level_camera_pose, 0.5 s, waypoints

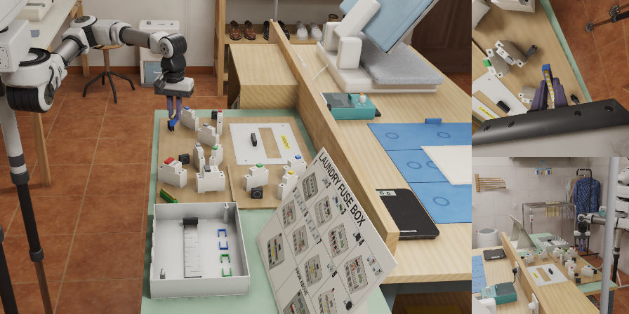R -162 734 1523, 1 100 1, -98 1 19, 13. Base. Camera 881, 2 50 87, 100 -4 0
R460683631501600501402501519013 B500500500

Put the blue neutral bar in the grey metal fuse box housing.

R476683587501600501400501507000
